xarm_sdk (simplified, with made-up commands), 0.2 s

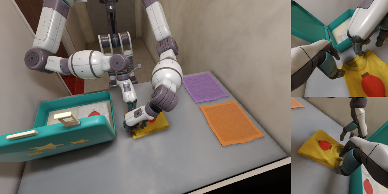R 637 -34 74, 0 0 -100, 100 -5 0, 27, tips 21 25 153, 22 91 155, 8 55 93. L 773 -47 79, 0 1 -100, 6 100 1, 27, tips 22 -25 153, 22 -91 154, 9 -54 93. Base. Camera 1086 -107 690, -61 21 -76, 31 95 2
right.set_servo_cartesian([636.9, -34.3, 74.1, 179.9, 0.1, 87.2])
right.set_gripper_position(194)
right.move_thumb(21.0, 25.2, 153.2)
right.move_index(21.8, 91.0, 154.8)
right.move_middle(8.4, 54.5, 92.8)
left.set_servo_cartesian([773.3, -47.1, 78.7, 179.6, -0.1, 176.8])
left.set_gripper_position(194)
left.move_thumb(21.6, -25.1, 152.8)
left.move_index(21.8, -90.9, 154.4)
left.move_middle(8.9, -54.4, 92.7)
base.move(0.0, 0.0, 0.0)

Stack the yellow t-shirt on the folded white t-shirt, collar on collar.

right.set_servo_cartesian([639.0, -34.9, 67.1, 179.4, 0.2, 87.7])
right.set_gripper_position(195)
right.move_thumb(21.1, 24.9, 153.2)
right.move_index(21.6, 90.8, 154.7)
right.move_middle(8.9, 54.7, 92.6)
left.set_servo_cartesian([774.6, -46.3, 71.7, 179.1, 0.0, 177.3])
left.set_gripper_position(196)
left.move_thumb(21.7, -24.8, 152.8)
left.move_index(21.7, -91.0, 154.4)
left.move_middle(8.9, -54.4, 92.8)
